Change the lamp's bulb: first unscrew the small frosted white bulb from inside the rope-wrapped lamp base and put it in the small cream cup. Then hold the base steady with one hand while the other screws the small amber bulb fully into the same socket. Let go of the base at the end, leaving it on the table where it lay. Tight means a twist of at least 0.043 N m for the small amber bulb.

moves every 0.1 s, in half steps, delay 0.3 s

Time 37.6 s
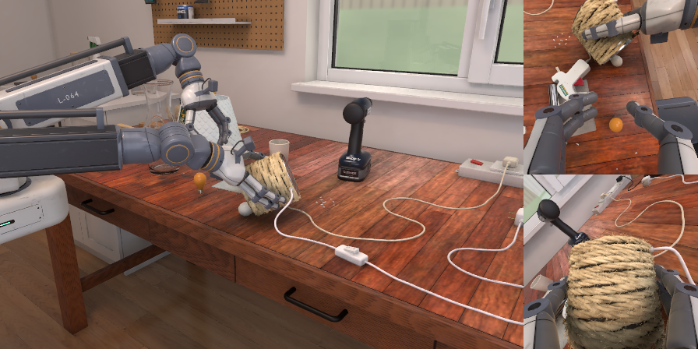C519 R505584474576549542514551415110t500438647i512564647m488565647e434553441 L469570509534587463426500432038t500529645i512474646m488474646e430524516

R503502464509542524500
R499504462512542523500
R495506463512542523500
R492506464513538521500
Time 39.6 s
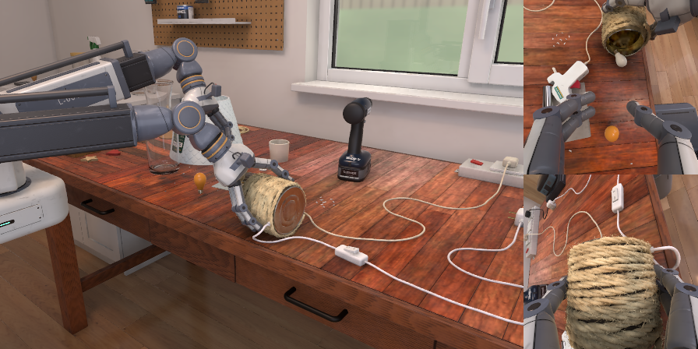C519 R505590458568573506444557440110t500437647i512564647m488565647e439545446 L472573504535586464432498427043t500531646i512470647m488470647e430526512

L527534435494474504500
L528532438494476504500
L525530443494478504500
L517522457497484503500
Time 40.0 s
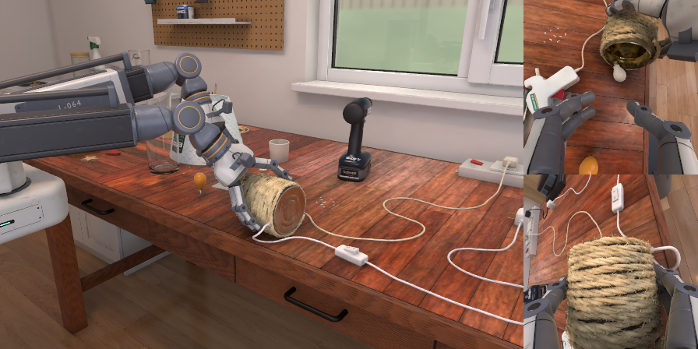C519 R505590458568573505444557440110t500437647i512564647m488565647e439545446 L479582489539586467448491415043t500531646i512470647m488470647e433534497

L510512472497490501500
L504504486497494501500
L500500496
hold
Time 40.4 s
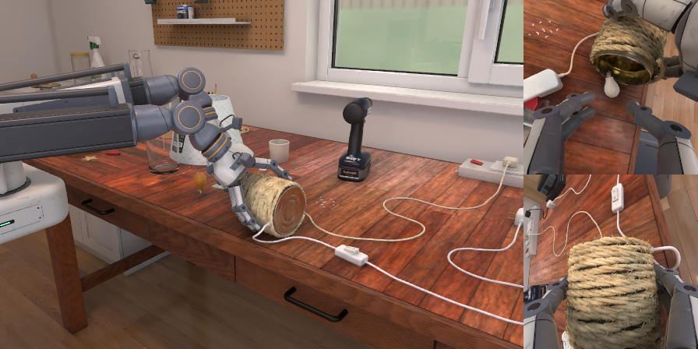C519 R505590458568573505444557440110t500437647i512564647m488565647e439545446 L483587481541586469458488410043t500531646i512470647m488470647e435538490

hold
L502502496
L505510494
L511518490
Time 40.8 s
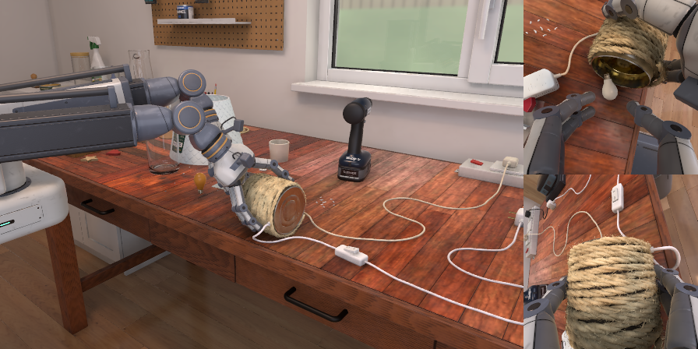C519 R505590458568573506444557440110t500437647i512564647m488565647e439545446 L484588480541586469460486409043t500531646i512470647m488470647e435538489

Rt500524501m500478503 L515526487
L515530485
L514530484
L513528486
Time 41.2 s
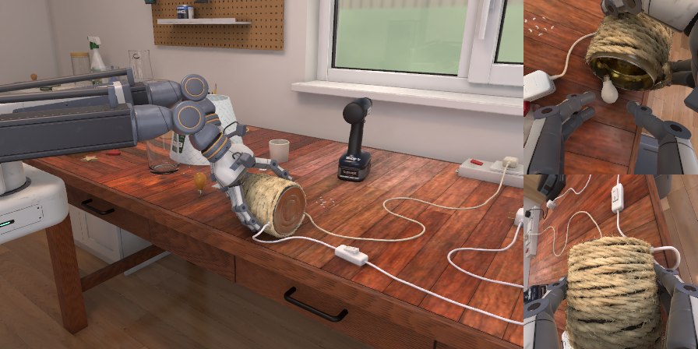C519 R505590458568573506444557440110t500437646i512564647m488565647e439545446 L486592478541586469460486409043t500531646i512470647m488470647e438541487

L512524488
L508518493
L504510495
hold
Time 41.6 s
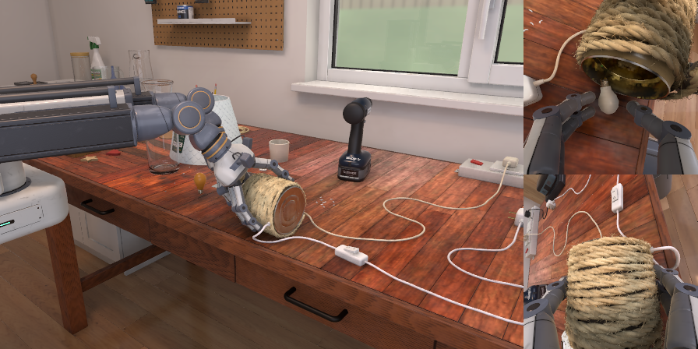C519 R505590458568573505444556440110t500437646i512564647m488565648e439545446 L489598475541586469460486409043t500531646i512470647m488470647e440545486

L501498498
Lt500496500i500504500m500504500
Lt500495500i500505500m500505500
Lt500495500i500505500m500505500
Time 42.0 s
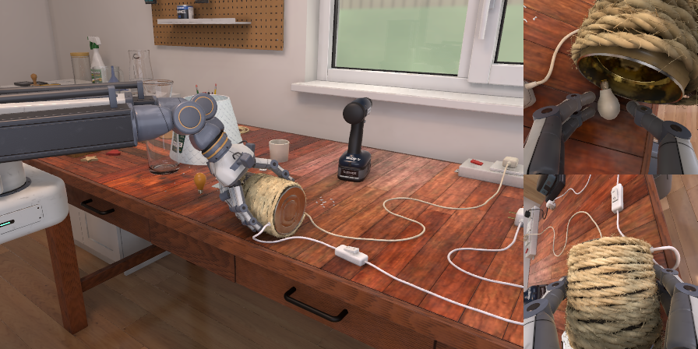C519 R505590457568573505444556440110t500437646i512564647m488565648e439545446 L490600475541586469460486410043t500531645i512470647m488470647e441548485

L498498499t500495500i500505500m500505500
Lt500495500i500505500m500505500
Lt500495500i500505500m500505500
Lt500495500i500505500m500505500
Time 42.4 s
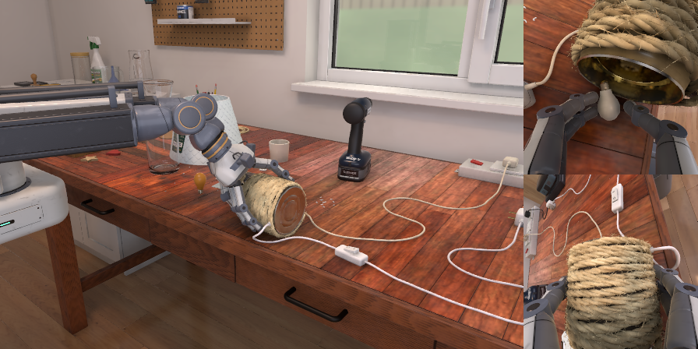C519 R505590457568573505444556440110t500437646i512564647m488564648e439545446 L490600475541586469460486409034t500526645i512475647m488475647e441548485

Lt500499500i500501500m500501500
Lt500495498i500503499m500503499
Lt500491497i500506498m500506498
Lt500488496i500508497m500509497
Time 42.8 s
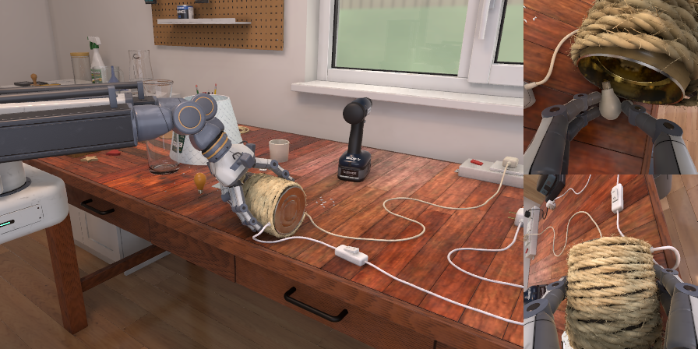C519 R505590457568573505444556440110t500437646i512564647m488565648e439545446 L490600475541586469460486409027t500523646i512479647m488478647e441548485

Li500508497
Li500509497m500509497
hold
Lt500489496
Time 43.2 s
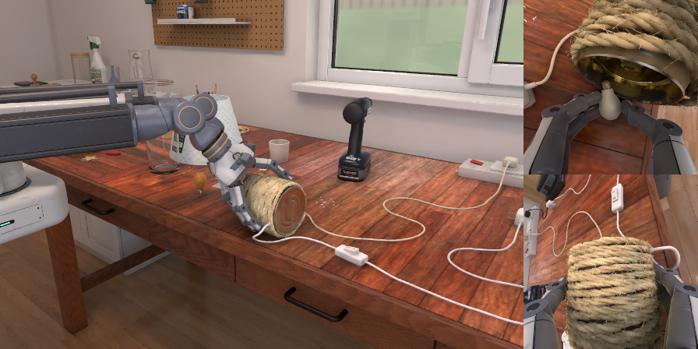C519 R505590457568573505444556440110t500437646i512564647m488564648e439545446 L490600475541586469460486409025t500521645i512480647m488479647e441548485

hold
L494494504
L487488510
L479480517
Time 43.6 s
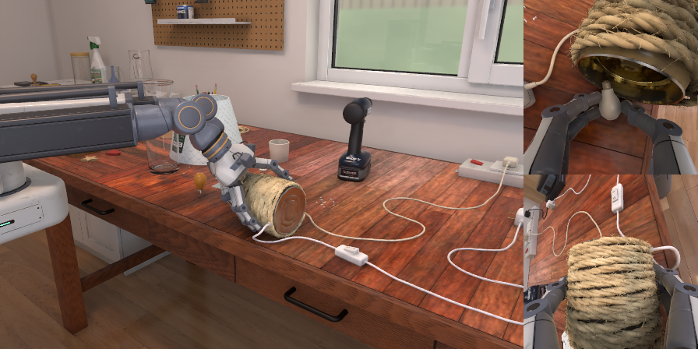C519 R505590457568573505444556440110t500437646i512564647m488565648e439545446 L490600475541586469460486409024t500521645i512480646m488479646e441548485

L475472526503502499500
L477466538504504500500
L482462549506508501500
L490454566511514500500
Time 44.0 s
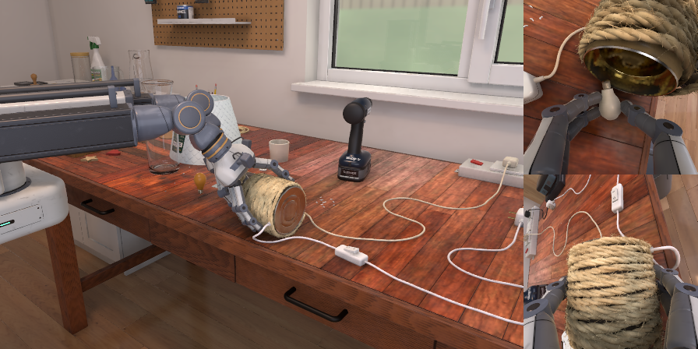C519 R505590457568573505444556440110t500437646i512564647m488565648e439545446 L487597478541586469459487410024t500521645i512480646m488479646e438545487

L494448581515520500500
L501448590520526500500
L509454592526534501500
L522462593535544500500
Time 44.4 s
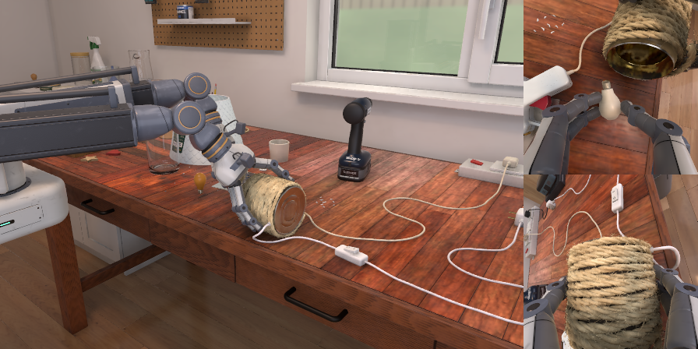C519 R505590457568573505444556440110t500437646i512564647m488564648e439545446 L484588492538588472451494413024t500521645i512480646m488479646e438537497

L528470594541552501500
L533476594544556500500
L534480590544558500500
L534482590544558500500
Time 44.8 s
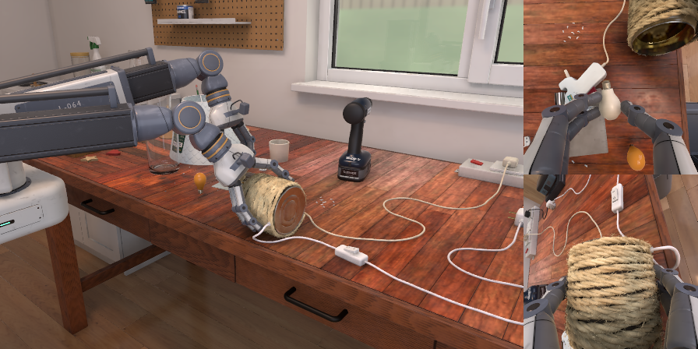C519 R505590457568573505444556440110t500437646i512564647m488564648e439545446 L487581512530594483427511432024t500521645i512480646m488479646e448528509

L534482590544556500500
L535484593544556500500
L536484595544556500500
L535486597544554500500
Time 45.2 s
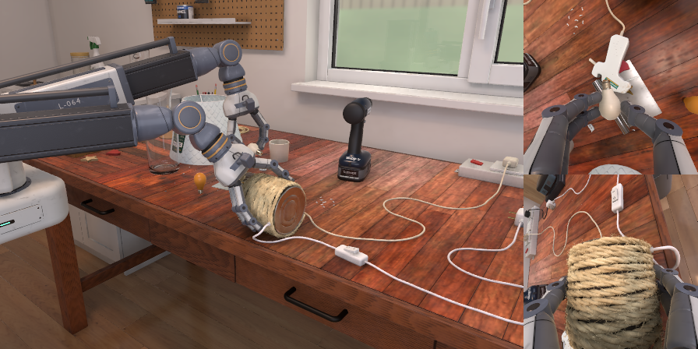C519 R505590457568573505444556440110t500437646i512564647m488565648e439545446 L494578529526597499408524468024t500521645i512480646m488479646e456524516

L534488596542552499500
L534490594540552498500
L534492596539550500500
L535494597538548499500
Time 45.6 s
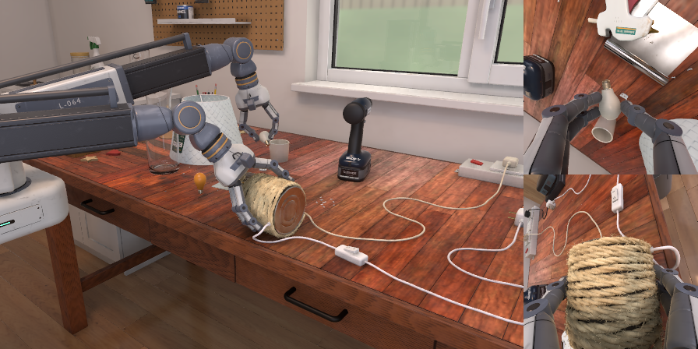C519 R505590457568573505444556440110t500437646i512564647m488565648e439545446 L501575550528594518404526514024t500521645i512480646m488479646e463522524

L535494597538548499500
L533494594536546498500
L530494586534542498500
L523496567525532498500
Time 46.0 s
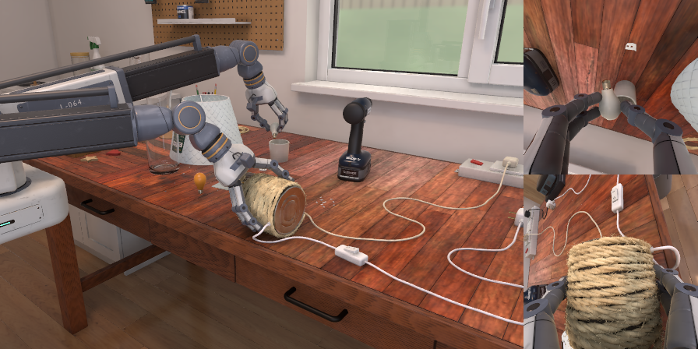C519 R505590457568573505444556440110t500437646i512564647m488565648e439545446 L510574574538587532419514557024t500521645i512480646m488479646e467525538

L513498543516520498500
L505496518510510498500
L501496503
hold
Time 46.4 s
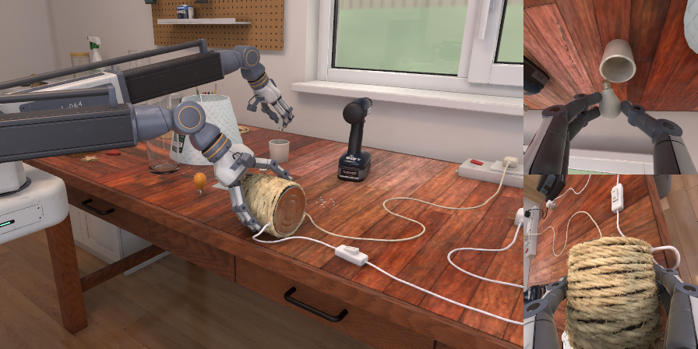C519 R505590457568573505444556440110t500437646i512564647m488565648e439545446 L515573588545581538434502575024t500521645i512480646m488479646e468527547

hold
L497502501
L495512502t500490497i500507498
L492524503m500508498
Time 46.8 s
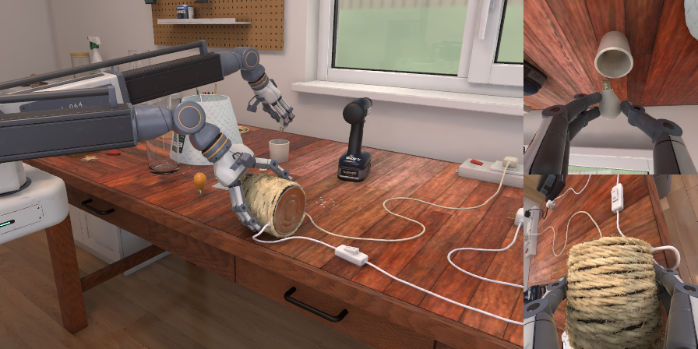C519 R505590457568573505444556440110t500437646i512564647m488565648e439545446 L515573589547579539436500577024t500521645i512480646m488479646e468528549

L491534505500498500500
L492536503t500491497
L495532502
L496526500
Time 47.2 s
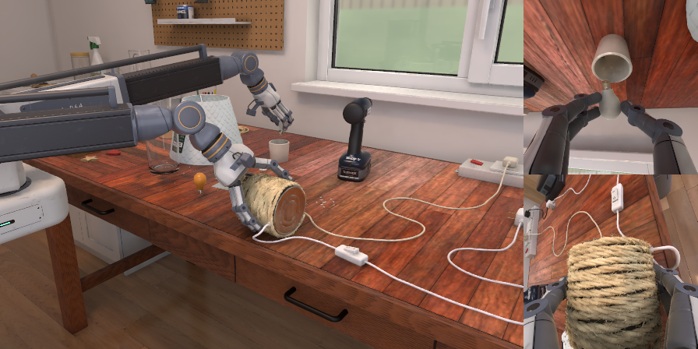C519 R505590457568573505444556440110t500437646i512564647m488565648e439545446 L515577590547579539436500577025t500521645i512480646m488479647e467531549

L498524499
L498516499
L498510499t500493498i500505499m500506499
Lt500498500i500502500m500502500
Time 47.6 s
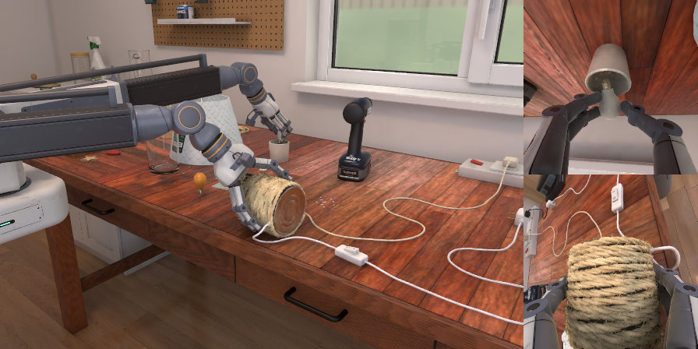C519 R505590457568573505444556440110t500437646i512564647m488565648e439545446 L514584590547579539436500577025t500522645i512480646m488479647e466537549

Lt500501500i500499500m500499500
Lt500502500i500498500m500498500
Lt500503500i500497500m500497500
Lt500504500i500496500m500496500
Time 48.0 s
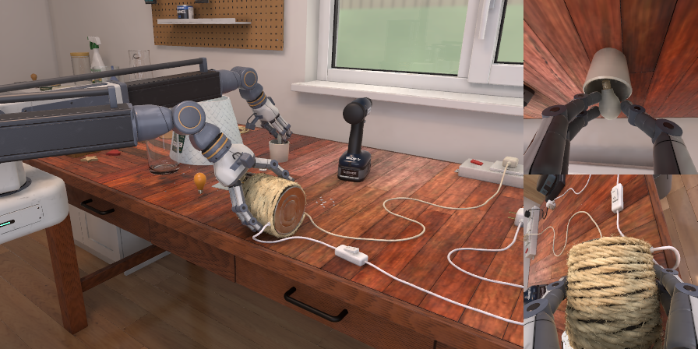C519 R505590457568573505444556440110t500437646i512564647m488565648e439545446 L514587590547579539436500577026t500522646i512479647m488478647e466540549

hold
hold
hold
Li500499500
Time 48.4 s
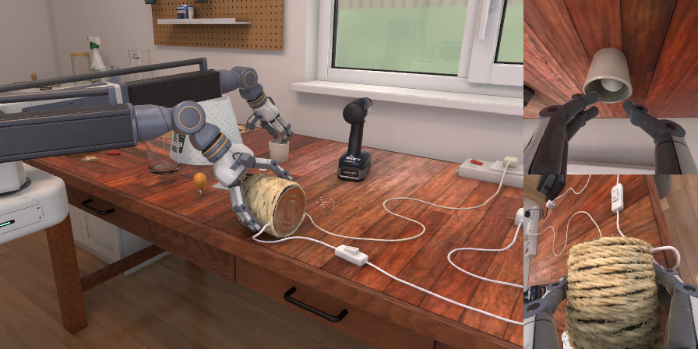C519 R505590457568573505444556440110t500437646i512564647m488565648e439545446 L514587590547579539436500577033t500526646i512476647m488475647e466540549

hold
hold
L498484499
L497466497498496499500t500503500i500496500m500497500
